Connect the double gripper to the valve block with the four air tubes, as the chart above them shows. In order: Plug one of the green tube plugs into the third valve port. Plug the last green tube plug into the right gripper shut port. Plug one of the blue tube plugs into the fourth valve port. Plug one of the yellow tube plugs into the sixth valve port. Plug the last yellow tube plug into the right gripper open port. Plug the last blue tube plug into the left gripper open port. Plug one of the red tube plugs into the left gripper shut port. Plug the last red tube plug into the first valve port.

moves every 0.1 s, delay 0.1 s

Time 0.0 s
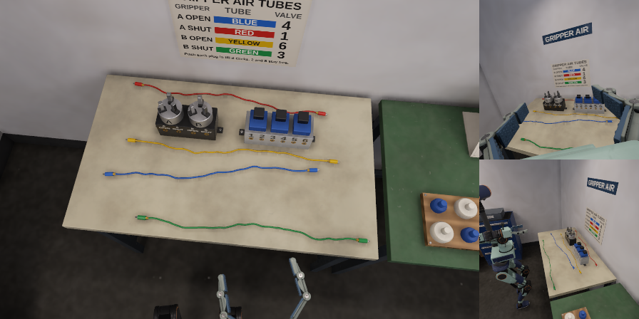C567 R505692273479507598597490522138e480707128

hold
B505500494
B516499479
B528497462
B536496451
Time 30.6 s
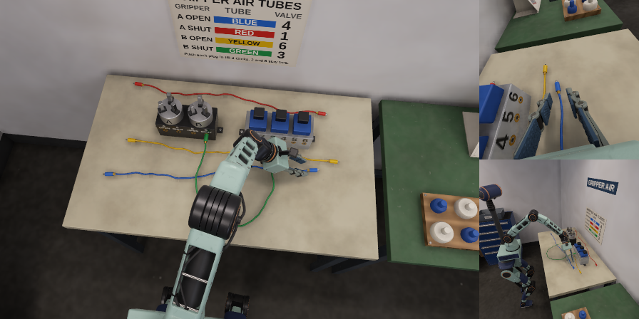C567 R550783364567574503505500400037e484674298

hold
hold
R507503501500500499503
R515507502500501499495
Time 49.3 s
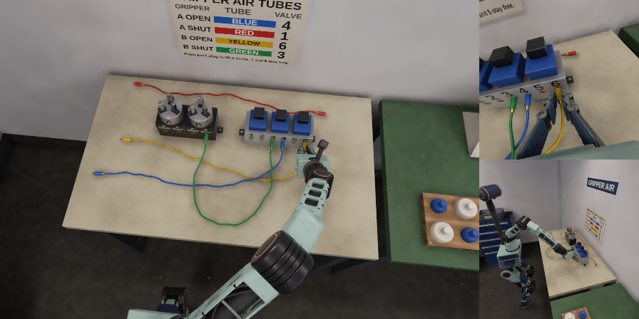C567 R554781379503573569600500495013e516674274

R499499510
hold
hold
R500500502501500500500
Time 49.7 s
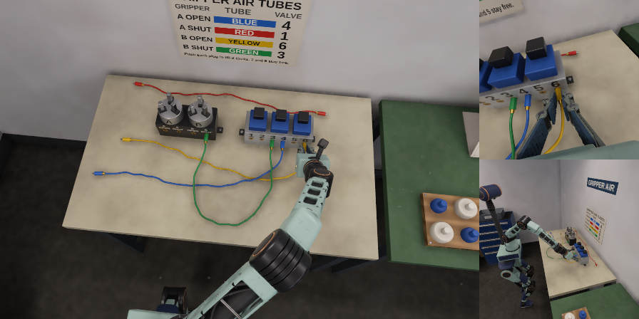C567 R554781379503573568600500495013e516674275

R499500502502499499500
R498499500
R498499499
hold
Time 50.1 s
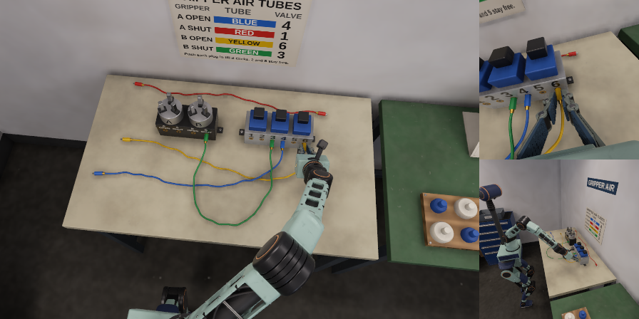C567 R554781379504572569600500495013e517674273

hold
R498499498
R498499497
hold
hold
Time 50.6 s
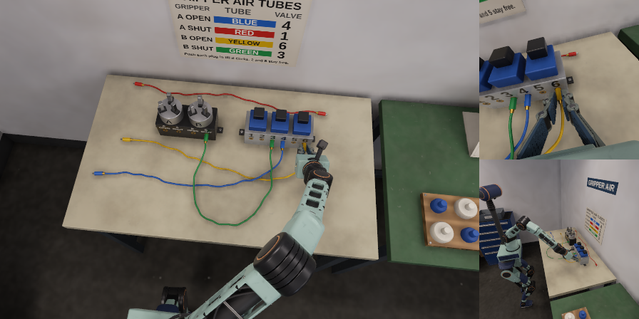C567 R554781379504572570600499495013e517674272

R498500498500500501515
R498499499
hold
R500500500
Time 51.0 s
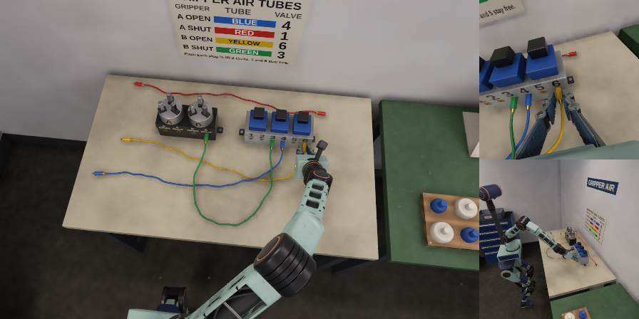C567 R553781379504572570600500494021e517674272

hold
hold
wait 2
R500492493
R496482487500499500504
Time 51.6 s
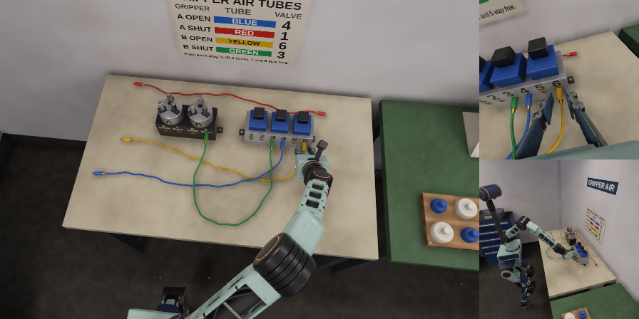C567 R553781379504572570600500495029e517674272

R482475485500495500500
R465475486500490500500
R455481491499488500500
R449487495499487500500
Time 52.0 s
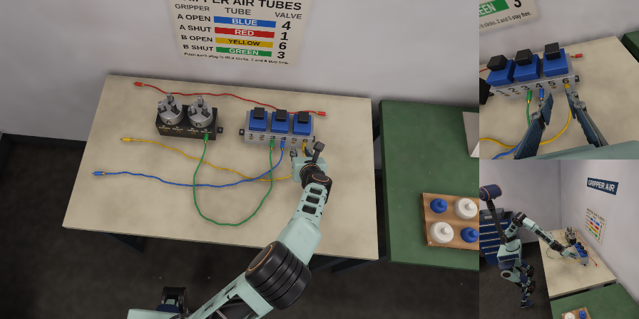C567 R546772373499571570600500502033e512665266

R446493500499486500500
R448497502500486500500
R447499504500486500500
R447500504499487501500
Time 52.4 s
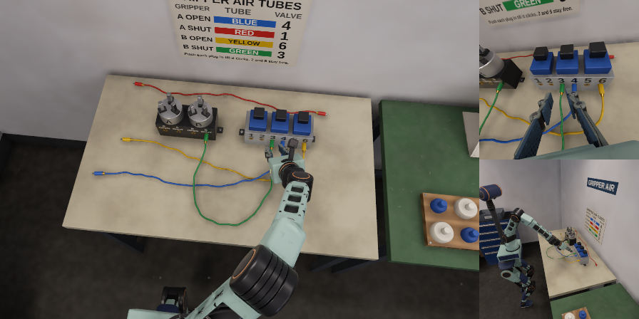C567 R523768372486572568598499522033e506660264

R447500505499487501500
R449500505500487500504
R448500505500487500500e495500507
R446500505500487500500
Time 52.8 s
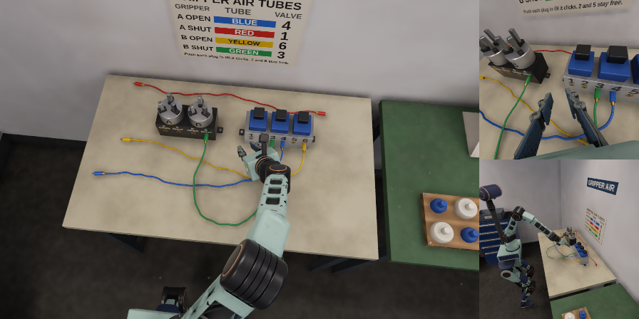C567 R503768374474572564593500538033e502658267

R448501505500487500500
R447500506500487500500
R449500507500487500500
R449500507500487501500
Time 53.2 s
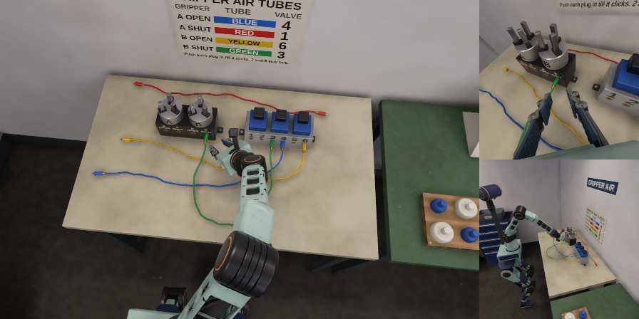C567 R477768377461573557582499557037e498659272

R449500507499487500500
R447499507499487500500
R448500508500488500500
R450500508500488500500
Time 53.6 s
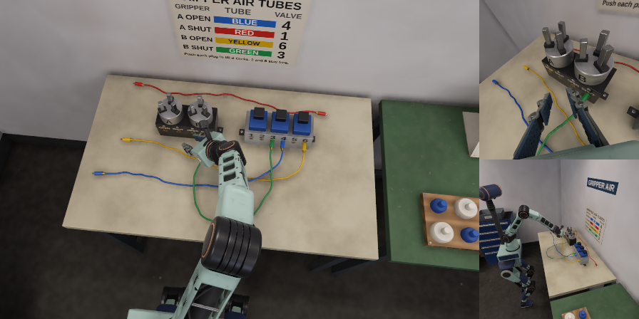C567 R454768380451573547569500572037e491660279

R447500508500487500500
R448500509500487500500
R450501511501488500500
R449503513500488501500e484519524
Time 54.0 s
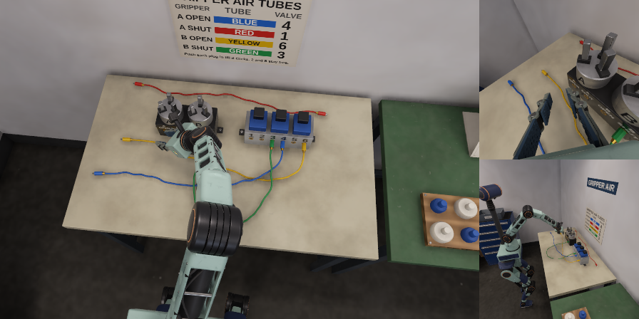C567 R432768384443573537554500584037e483664288

R451508515500488500500
R456514516500488500500
R468521512501492500500
R484527507501496501500
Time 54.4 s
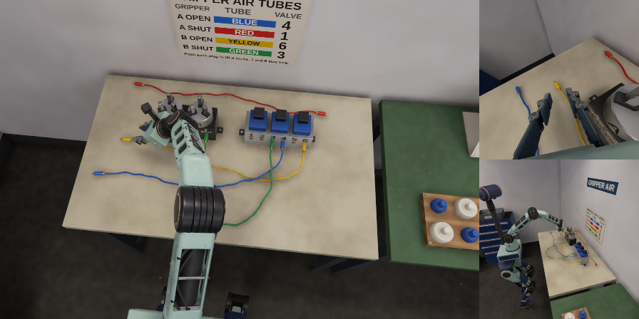C567 R411771390437574525537500593037e475674300

R495525503
R499520501
R500512500
R501506500
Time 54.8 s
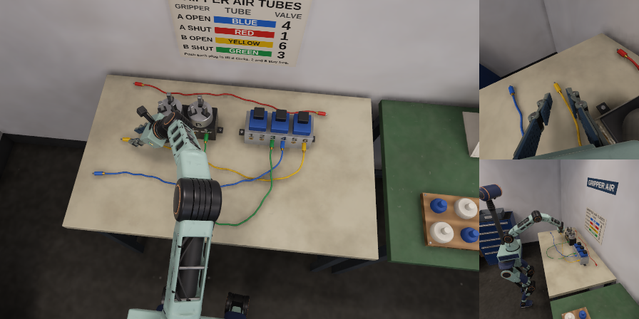C567 R406782392436573523534500594037e474682306

R501502500
hold
hold
R500500500
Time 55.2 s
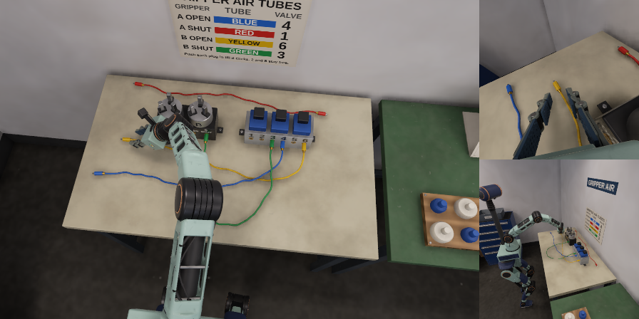C567 R407783392436573523534500594037e474683306

R498501500
R492503502500499499500
R485506505500498499504
R479510506499497500500
R478513507499497500500
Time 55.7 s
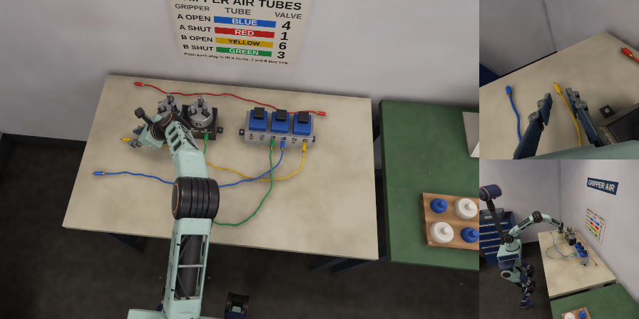C567 R403785393436573522532500595038e472684308

R485513505500498500496
R493512502
R499509500
R499506500
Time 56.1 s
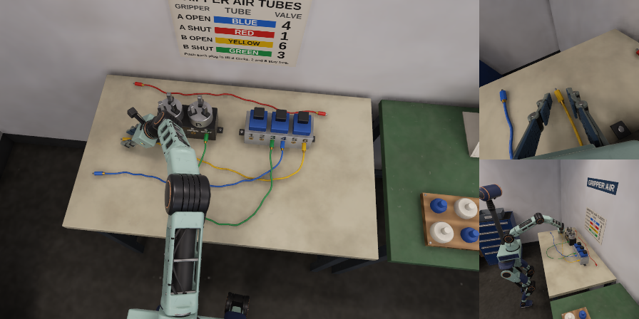C567 R397790395435574519529501596038e467691312

hold
hold
R499503500500500499463
hold
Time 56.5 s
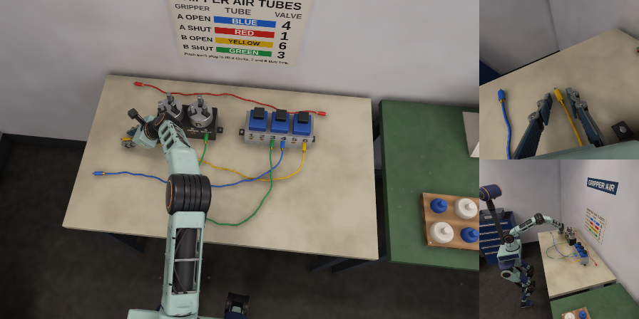C567 R397791395435573520529500596037e467692312

hold
hold
hold
hold
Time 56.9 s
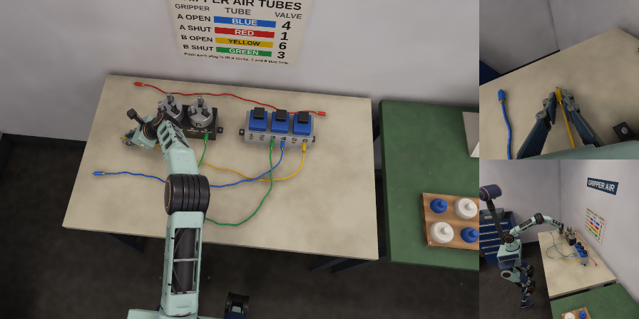C567 R396791394435574519529500596014e467691312

hold
hold
R501490500
R502477500500501500500
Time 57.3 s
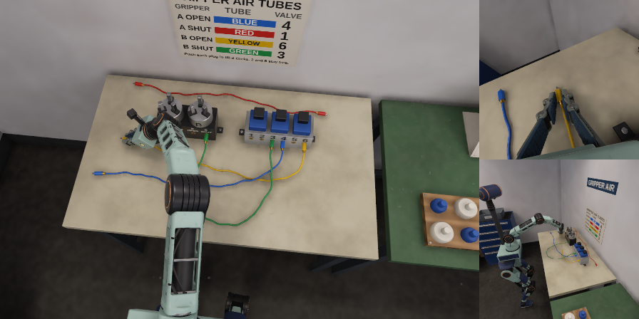C567 R396791394435574519529500596013e467691312

R504464497500505500500
R507460494500509500500
R511465491500514500500
R515473488500517500500
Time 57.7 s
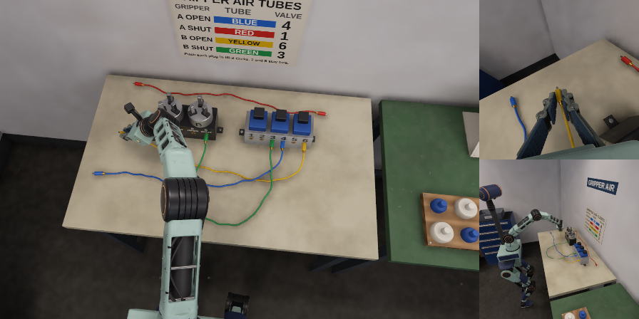C567 R398778393437574525536500593013e467680306

R519480486500518500500
R523481485499519500500
R526480483499519500500
R528479482500519500500
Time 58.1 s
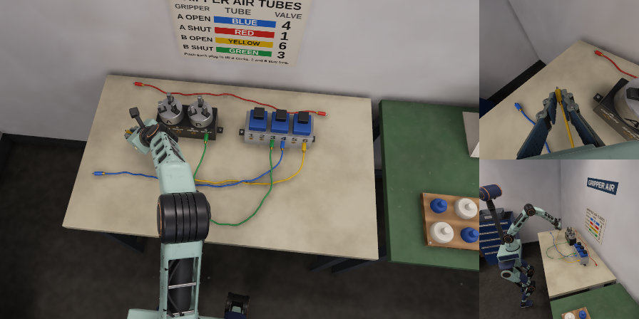C567 R408767387448573543564500577013e469665292

R530481483500519500500
R532485484499518500500
R534490485499518500500
R536495486499519500500
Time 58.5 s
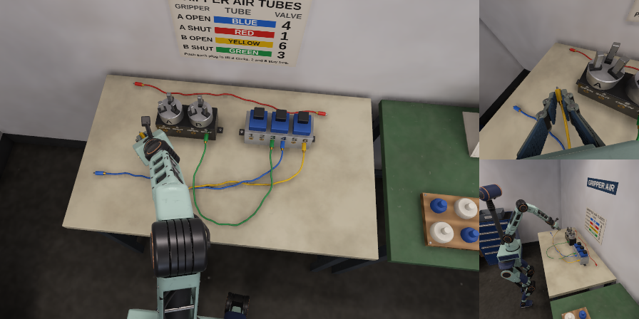C567 R421759379462573556583500556013e470653277

R537502488500519499500
R537508490500519499500
R536514494499519500500
R533519497499519500500e515506507
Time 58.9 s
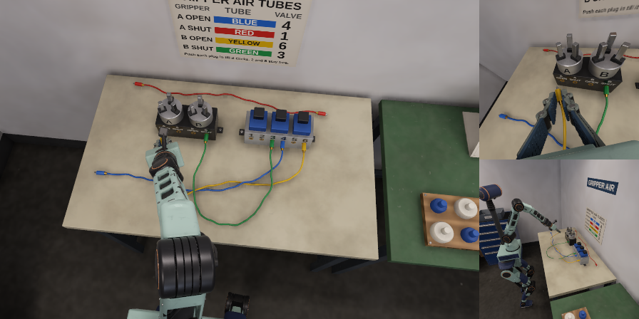C567 R437760374480573565596500529013e474649269

R529525502500519500500e515512517
R525529505500518500500
R520529509500516500500
R515527511500514499500
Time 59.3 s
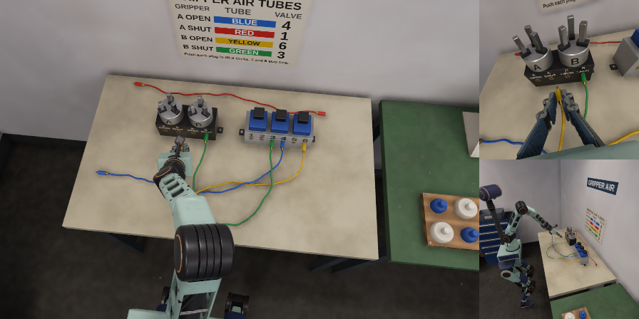C567 R450771375498574567600501502013e480654275

R510521511500511499500
R506515510500508500500
R504509507500505500500
R502505504
